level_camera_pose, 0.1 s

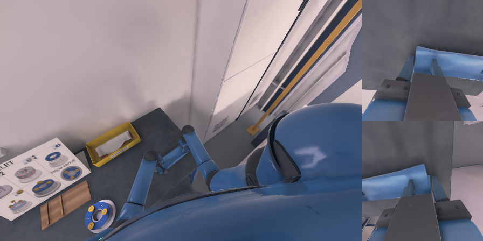R 29 892 395, -5 100 -4, 80 6 59, 46. L -146 892 257, 5 100 4, 78 -7 62, 45. Base. Camera 906, 0 81 58, 100 0 0
R507723349495600496580506559046 L463723314505600504578493562045 B500500500

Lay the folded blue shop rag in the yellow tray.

R507724348494600495580508559038 L464724314506600505578492562037
